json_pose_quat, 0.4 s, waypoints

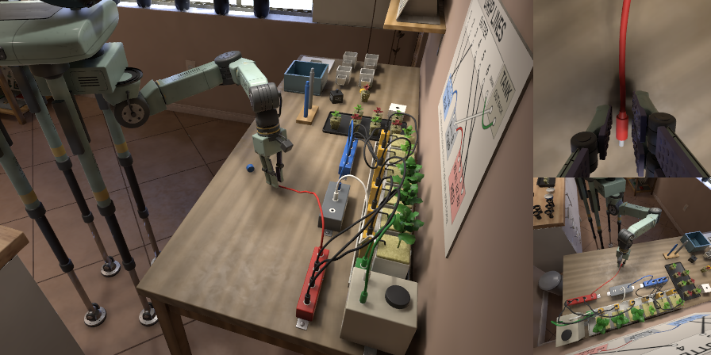R 682 -264 39, 12 -16 -98, -82 -58 0, 18. Base. Camera 610 -1104 724, 4 78 -63, 100 -6 -1
{"arm": {"position": [0.682, -0.264, 0.039], "rotation": [0.046, 0.883, -0.459, 0.089], "gripper": 0.018}, "base": [0.000, 0.000, 0.000]}

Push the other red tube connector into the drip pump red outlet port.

{"arm": {"position": [0.682, -0.264, 0.023], "rotation": [0.070, 0.871, -0.469, 0.131], "gripper": 0.000}}
